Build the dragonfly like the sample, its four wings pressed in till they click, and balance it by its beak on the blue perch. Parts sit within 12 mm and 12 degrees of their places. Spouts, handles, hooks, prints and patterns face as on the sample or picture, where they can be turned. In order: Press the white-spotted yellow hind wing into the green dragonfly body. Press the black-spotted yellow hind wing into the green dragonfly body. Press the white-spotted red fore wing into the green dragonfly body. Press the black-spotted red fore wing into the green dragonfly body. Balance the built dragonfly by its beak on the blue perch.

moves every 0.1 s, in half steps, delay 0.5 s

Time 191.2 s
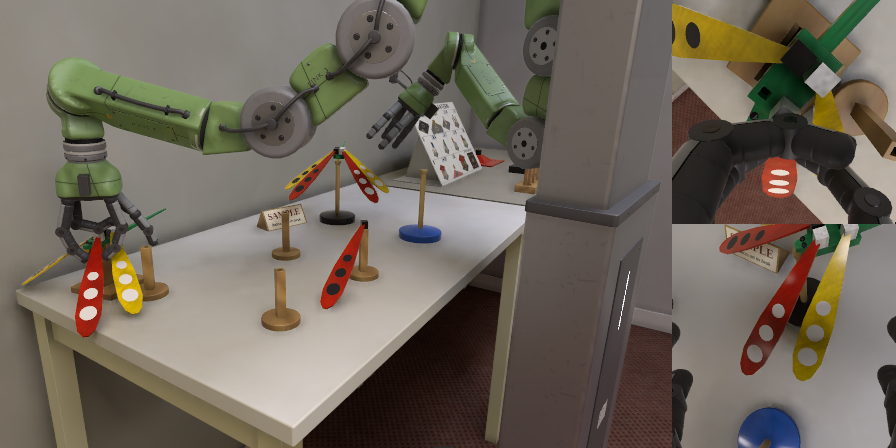C517 R531537549440579511532511594126t518426647i518574647m482574647r482426647e600530486 L404570443497600505596502527048t518585642i518521601m482483648r482515647e482517429

Li500499498m500498500r500500501
Lm500494499r500506499
hold
Lm500494499
L503498499502500501500m500496501r500502500
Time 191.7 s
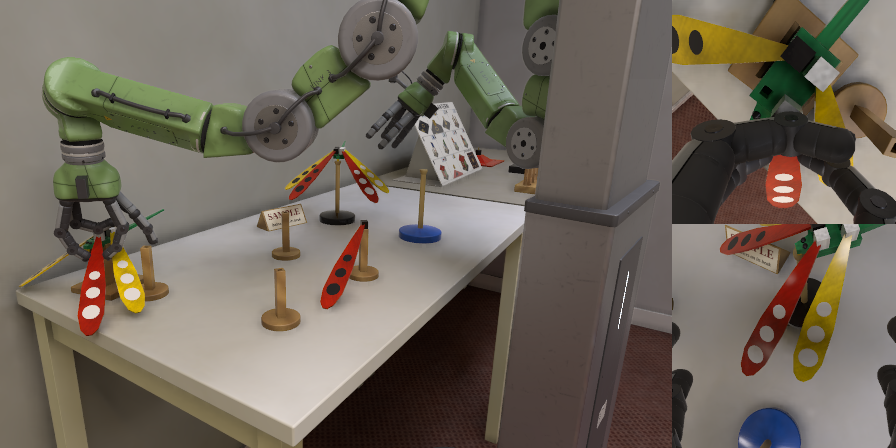C517 R531536549440579511532511594126t518426647i518574647m482574647r482426647e600530486 L404569442495599511596502527046t518585642i518522605m482485646r482517646e483517427

Lm500498501r500499500
Lm500500502
Lm500501501
hold
hold
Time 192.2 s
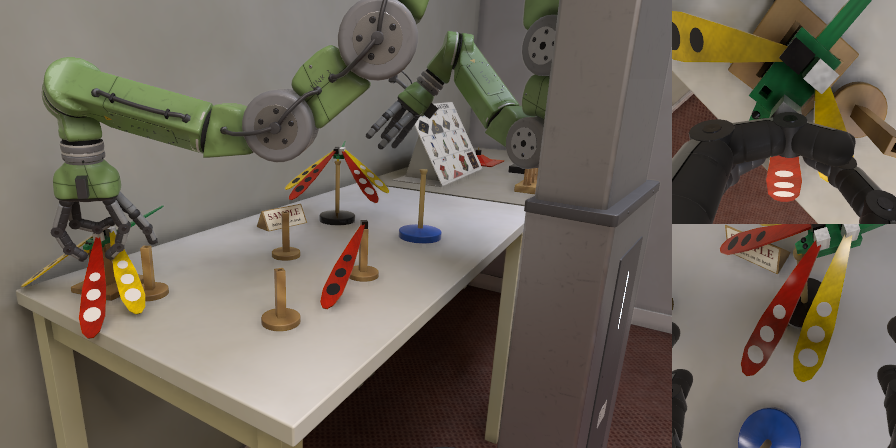C517 R531536549440579511532511594126t518426647i518574647m482574647r482426647e600530486 L404569442495599511596502527047t518585642i518521603m482480645r482522646e483517427

L502496501r500500501
L502490501
L503478499
L506468501
L513460509501502503500
L527458522500504504500
L546458537502508508500
